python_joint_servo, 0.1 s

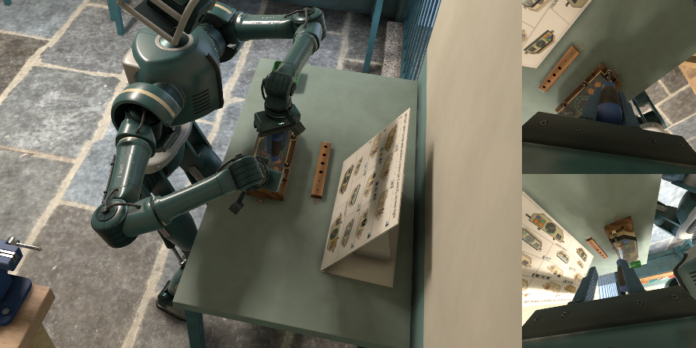R joints 78 75 -59 112 -53 82 -49, 384 -229 250, 0 67 -74, -100 1 1, 42. L joints 108 -1 -88 89 -71 92 -137, 359 -95 223, -1 0 -100, -74 -68 0, 29. Torso joints 380. Base. Camera 668 -1095 1256, -22 64 -74, 93 35 3
right.servo_j([1.365, 1.311, -1.033, 1.963, -0.922, 1.430, -0.851])
right.gripper.move(0.042)
left.servo_j([1.892, -0.015, -1.534, 1.552, -1.241, 1.610, -2.392])
left.gripper.move(0.029)
torso.move(0.380)
base.move(0.000, 0.000, 0.000)

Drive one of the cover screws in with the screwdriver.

left.servo_j([1.922, -0.006, -1.553, 1.561, -1.219, 1.585, -2.064])
left.gripper.move(0.000)
